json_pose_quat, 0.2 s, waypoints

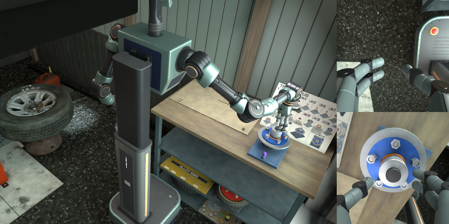R 450 -599 1044, 0 0 -100, -87 -49 0, 65, tips 0 -42 145, 12 41 147, -12 41 147. L 104 329 660, -2 12 -99, -8 -99 -12, 30, tips 0 24 145, 12 -23 147, -12 -23 147. Base. Camera -906 -781 2028, 64 45 -62, 61 -79 6
{"right": {"position": [0.450, -0.599, 1.044], "rotation": [0.001, -0.863, 0.506, 0.002], "gripper": 0.065, "thumb": [0.000, -0.042, 0.145], "index": [0.012, 0.041, 0.147], "middle": [-0.012, 0.041, 0.147]}, "left": {"position": [0.104, 0.329, 0.660], "rotation": [0.061, -0.997, 0.041, 0.011], "gripper": 0.030, "thumb": [0.000, 0.024, 0.145], "index": [0.012, -0.023, 0.147], "middle": [-0.012, -0.023, 0.147]}, "base": [0.000, 0.000, 0.000]}

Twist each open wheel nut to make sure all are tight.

{"right": {"position": [0.417, -0.619, 1.080], "rotation": [0.001, -0.864, 0.503, 0.002], "gripper": 0.090, "thumb": [0.000, -0.054, 0.145], "index": [0.012, 0.053, 0.147], "middle": [-0.012, 0.053, 0.147]}, "left": {"rotation": [0.064, -0.997, 0.044, 0.013], "thumb": [0.000, 0.024, 0.146]}}
